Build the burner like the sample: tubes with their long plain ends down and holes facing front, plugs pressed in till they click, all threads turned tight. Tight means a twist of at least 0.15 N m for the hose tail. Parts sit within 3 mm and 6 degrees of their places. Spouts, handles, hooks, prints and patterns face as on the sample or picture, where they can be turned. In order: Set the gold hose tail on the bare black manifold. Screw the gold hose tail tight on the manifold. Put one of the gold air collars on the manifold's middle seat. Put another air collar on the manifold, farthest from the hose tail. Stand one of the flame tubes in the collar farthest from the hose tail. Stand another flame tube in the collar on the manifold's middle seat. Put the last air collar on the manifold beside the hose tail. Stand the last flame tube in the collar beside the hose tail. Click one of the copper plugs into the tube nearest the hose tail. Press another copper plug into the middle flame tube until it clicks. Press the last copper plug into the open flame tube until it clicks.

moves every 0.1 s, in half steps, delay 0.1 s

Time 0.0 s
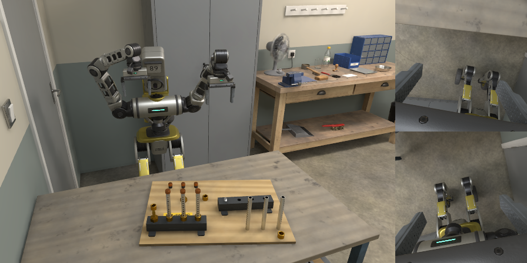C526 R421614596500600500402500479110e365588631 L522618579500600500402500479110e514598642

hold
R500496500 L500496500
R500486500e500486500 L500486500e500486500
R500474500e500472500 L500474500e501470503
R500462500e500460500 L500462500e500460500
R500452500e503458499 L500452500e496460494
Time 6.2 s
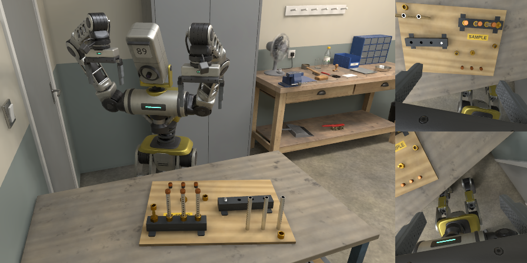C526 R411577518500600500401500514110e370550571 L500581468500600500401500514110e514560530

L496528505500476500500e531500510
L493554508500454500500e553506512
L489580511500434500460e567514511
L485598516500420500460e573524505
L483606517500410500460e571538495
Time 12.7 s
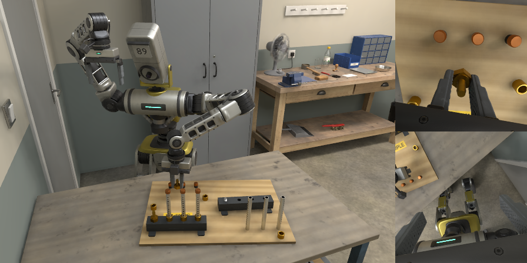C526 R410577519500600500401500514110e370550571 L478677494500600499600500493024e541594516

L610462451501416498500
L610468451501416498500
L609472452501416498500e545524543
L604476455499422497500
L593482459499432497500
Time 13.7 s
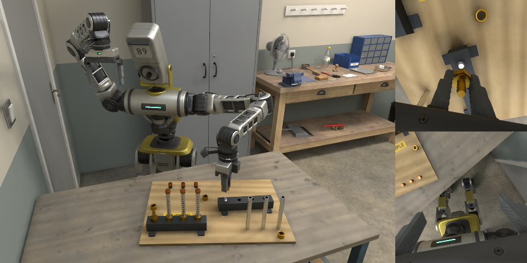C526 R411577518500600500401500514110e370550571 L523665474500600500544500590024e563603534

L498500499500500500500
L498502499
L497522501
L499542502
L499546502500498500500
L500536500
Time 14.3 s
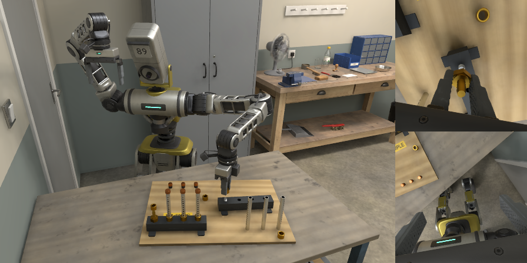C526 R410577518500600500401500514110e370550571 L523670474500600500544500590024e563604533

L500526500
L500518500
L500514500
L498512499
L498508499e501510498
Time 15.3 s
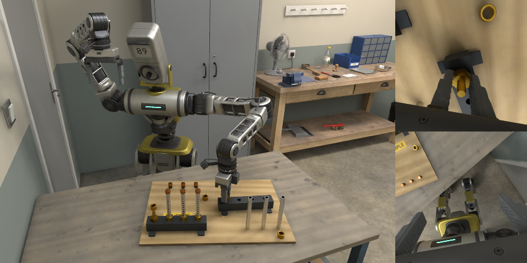C526 R411577519500600500401500514110e369550571 L523677474500600500543500590024e563608533

L498504499500614500500
L498504499500614500500
L498504499500614500500e500500500
L498504499500614500500
L498504499500614500500
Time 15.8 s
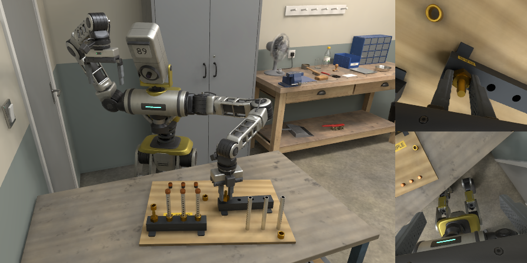C526 R411577519500600500401500514110e369550571 L523677474500600500598500519024e563609533

L500504500499616502500
L500504500499616502500e501498503
L500504500500614500500
L500504500500614500500
L500504500500614500500
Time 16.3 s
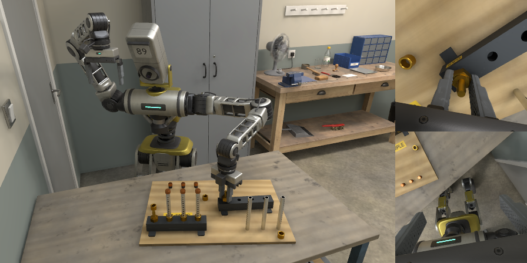C526 R410577519500600500401500514110e370550571 L523677474500600500566500425024e563609533

L500504500500616500500
L500504500500616500500e500500500
L500504500500614500500
L501504498500614500500
L501504498500614500500
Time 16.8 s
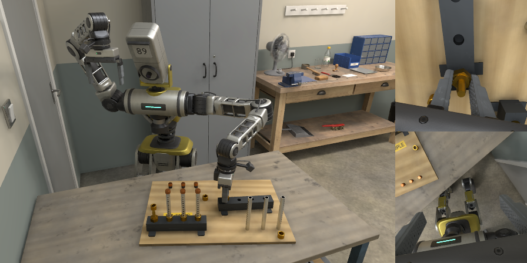C526 R411577519500600500401500514110e369550571 L523677474500600500469500405024e563610533

L501502498500614500500e500500500
L501502498500614500500
L501502498500614500500
L501502498500616500500
L499502497500610500500e497496497
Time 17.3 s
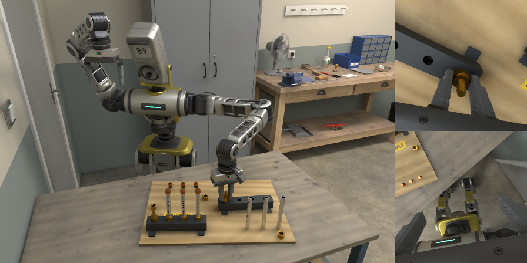C526 R410577519500600500401500514110e369550571 L523677474500600500402500478024e563611533

L499502497500582500500
L499502497500550500511
L499502497500524500500
L500502500500502500500
L500500500500456500500
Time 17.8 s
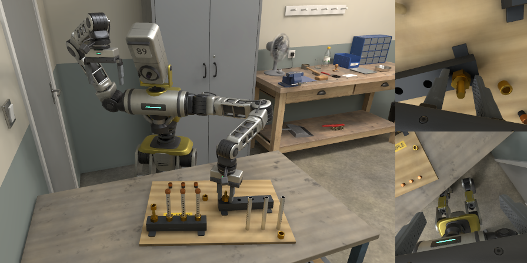C526 R410577518500600500401500514110e370550571 L523678474500600500408500540035e563610533

L500500500500412500500
L500500500500390500500
L500500500500386500500e501494503
L500500500500386500500
L500498500500386500500
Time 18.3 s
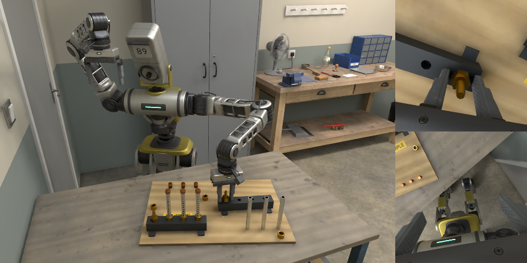C526 R411577518500600500401500514110e370550571 L523678474500600500405500469035e563610533

L500500500500386500500
L500500500500386500500e501496503
L500500500500386500500
L500500500500386500500
L500502500500386500500
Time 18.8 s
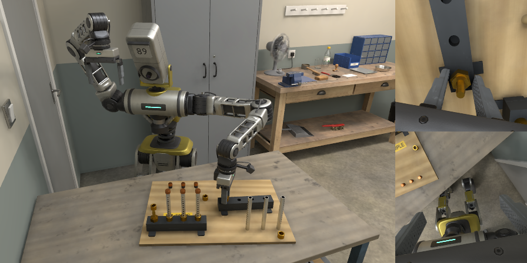C526 R410577518500600500401500514110e370550571 L523677474500600500479500402035e563610533

L500500500500386500500e498492499
L500500500500386500500
L500498500500386500500
L500500500500386500500
L500500500500386500500
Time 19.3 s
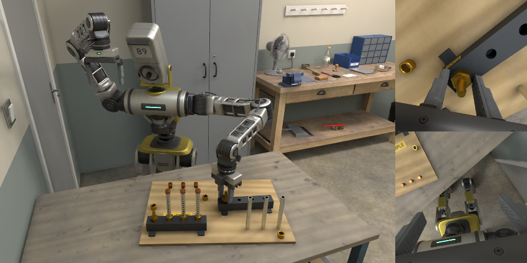C526 R410577518500600500401500514110e370550571 L523677474500600500574500433035e563609533

L500500500500388500500e498492499
L500500500500388500500
L500500500500386500500
L500502500500386500500
L500500500500386500500
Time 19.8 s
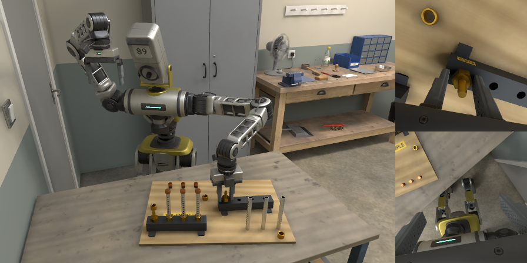C526 R410577518500600500401500514110e370550571 L523677474500600500595500530035e563609533

L500500500500386500500e498492499
L502500501501386498500
L500498500501390498500
L500500500500406500500
L500500500500430500500
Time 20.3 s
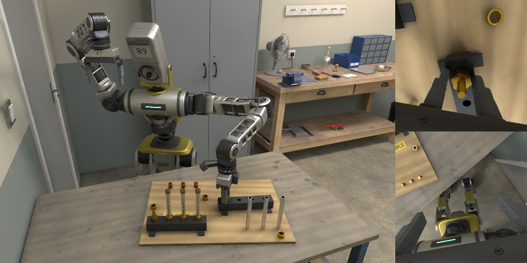C526 R410577518500600500401500514110e369550571 L523677474501600500523500597035e563608532

L500500500500462500500
L500500500500486500500
hold
L500502500500500500465
hold
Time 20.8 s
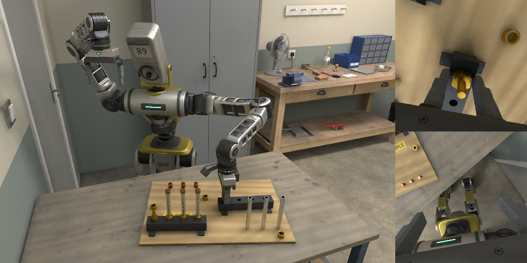C526 R410577518500600500401500514110e369550571 L523677474500600500490500599035e563608532

L500500500
hold
hold
hold
L500500500500546500500
L500500500500594500500e500500500
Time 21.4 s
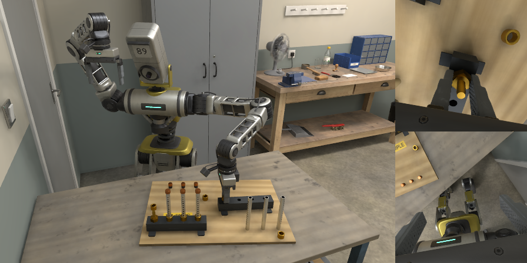C526 R410577519500600500401500514110e369550571 L523678474500600500493500600024e563608532

L500500500500612500500
L501500498500614500500
L501500498500614500500e500500500
L501500498500614500500
L499500497500614500500
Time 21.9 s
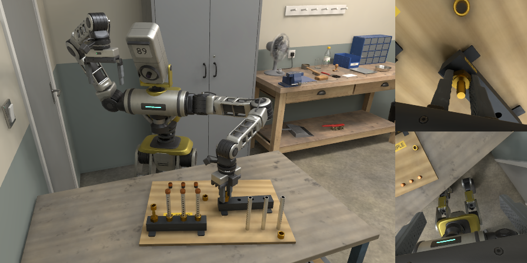C526 R410577519500600500401500514110e369550571 L523678474501600500581500558024e563609533

L499500497500614500500
L499500497500614500500e501498503
L499500497500614500500
L498500499500614500500
L498500499500614500500
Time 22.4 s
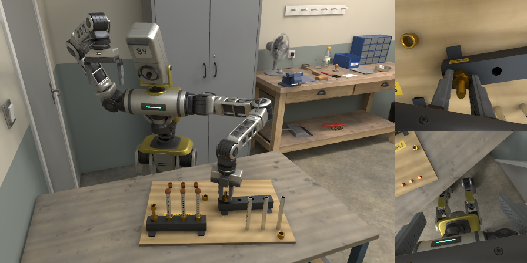C526 R411577519500600500401500514110e370550571 L523678474500600499591500459024e563609533

L498500499500614500500e500500500
L498500499500614500500
L498500499500614500500
L498500499500614500500
L498500499500614500500e497496497
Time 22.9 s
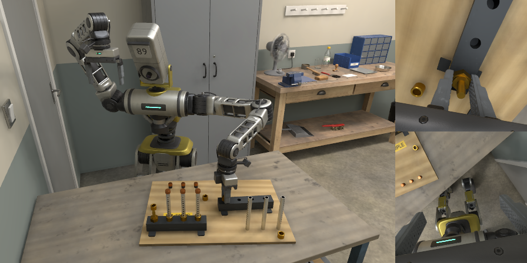C526 R411577518500600500401500514110e370550571 L523678474500600500511500401024e563610533

L498500499500614500500
L498500499500614500500
L498500499500614500500
L498500499500614500500
L498500499500614500500e500498500
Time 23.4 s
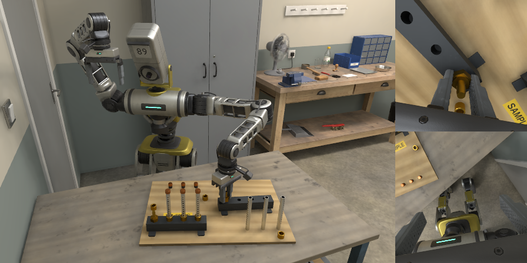C526 R411577518500600500401500514110e370550571 L523678474499600500420500441024e563610533

L500500500500614500500
L500500500500612500500
L500500500500594500500
L500500500500570500511
L500500500500538500500
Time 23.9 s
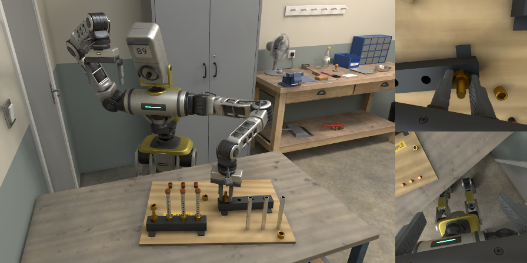C526 R411577518500600500401500514110e370550571 L523678474500600501405500530024e563611533

L500500500500514500500
hold
hold
hold
L500500500500492500500
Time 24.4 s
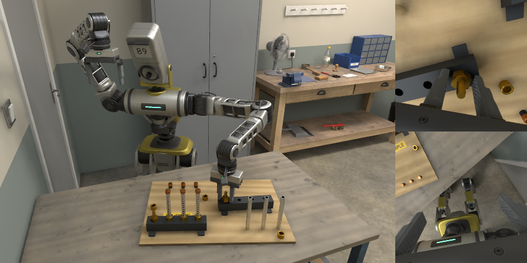C526 R410577518500600500401500514110e370550571 L523678474500600501409500541035e563611533

L500500500500454500500e498490499
L500500500500412500500
L498498499500390500500
L500500500500386500500
L500500500500386500500
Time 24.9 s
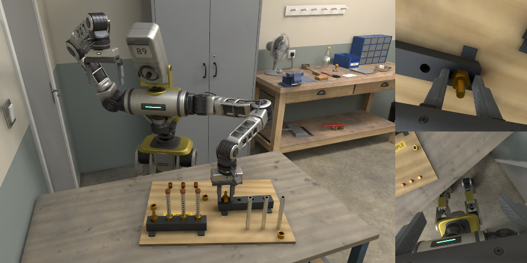C526 R410577518500600500401500514110e369550571 L523678474500600500402500479035e563610533

L500500500500386500500
L500500500500386500500e498492499
L500500500500386500500
L500500500500386500500
L500500500500386500500
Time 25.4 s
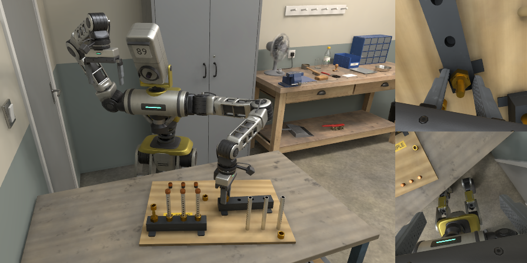C526 R410577518500600500401500514110e370550571 L523678474499600500469500405035e563610533

L500500500500386500500
L500500500500386500500e501494503
L500500500500388500500
L500500500500388500500
L500500500500386500500
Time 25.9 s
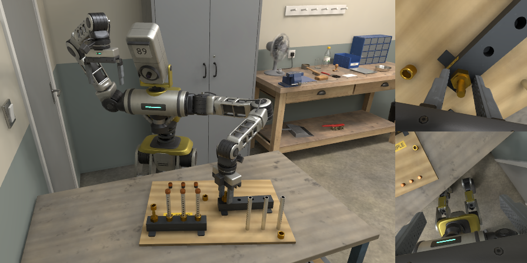C526 R411577518500600500401500514110e370550571 L523678474500600500566500425035e563609533

L500500500500386500500e498492499
L500500500500386500500
L500500500500386500500
L500500500500386500500
L500500500500386500500
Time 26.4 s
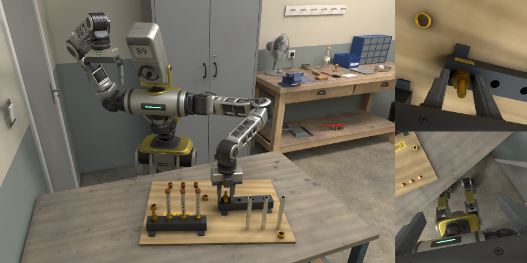C526 R410577518500600500401500514110e370550571 L523678474500600500598500520035e563609533

L500500500500386500500e498494499
L500500500500386500500
L500500500500386500500
L500500500500390500500
L500500500500408500500
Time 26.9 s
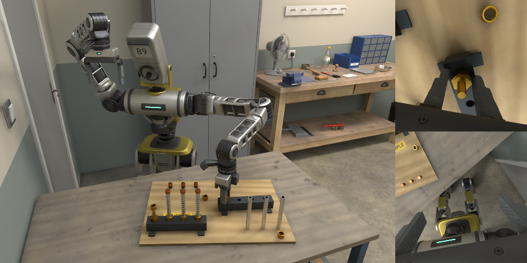C526 R410577518500600500401500514110e370550571 L523678474500600500532500595035e563608533

L500500500500430500500e497494497
L500500500500460500500
hold
hold
L500500500502500501465
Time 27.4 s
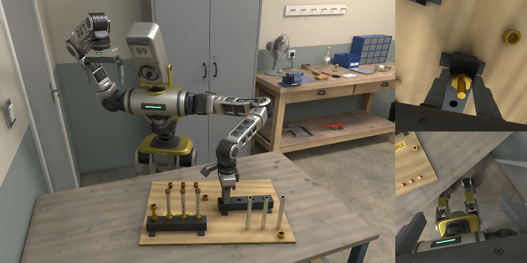C526 R411577518500600500401500514110e369550571 L523678474500600500490500599035e563608532

hold
L500500500
hold
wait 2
L500500500498546499500
L500500500498594499500
